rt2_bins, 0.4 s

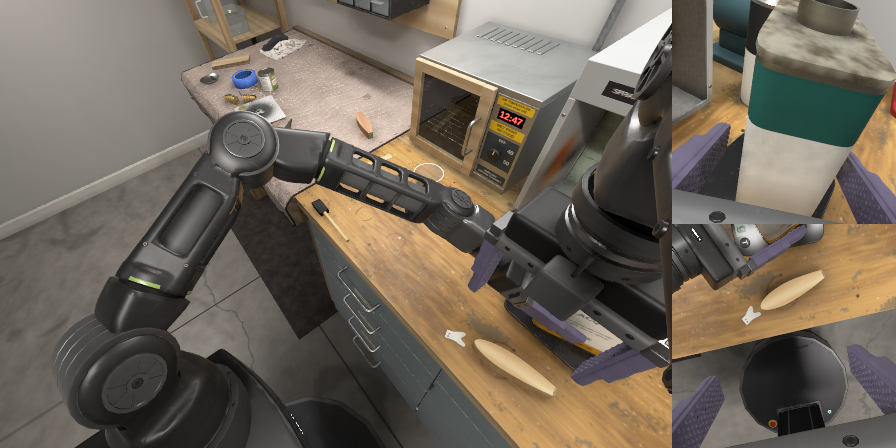R 460 -52 267, 0 0 -100, 0 -100 0, 110. L 648 -85 87, 33 -85 -42, -93 -36 0, 94. Camera 259 -54 599, 28 56 -78, 81 -57 -12

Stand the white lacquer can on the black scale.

0 128 128 128 128 128 128 0 112 170 160 128 128 128 0
